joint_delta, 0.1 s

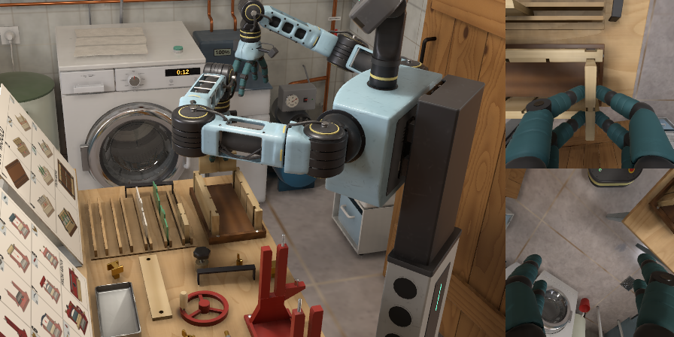R joints 84 35 -60 80 -100 115 132, 538 -207 229, 0 0 -100, 0 100 0, 112, tips 19 -66 131, 19 66 131, -19 66 131, -19 -66 131. L joints 90 24 -89 94 -89 91 28, 464 47 124, -1 0 -100, 75 -67 -1, 5, tips 19 11 130, 19 -10 130, -19 -10 131, -19 12 130. Torso joints 705. Base. Camera -449 1347 955, 46 -75 -48, -84 -54 4

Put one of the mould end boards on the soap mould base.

L493501495501493492499495t500481490i500531480m500532479r500469480 B500500500
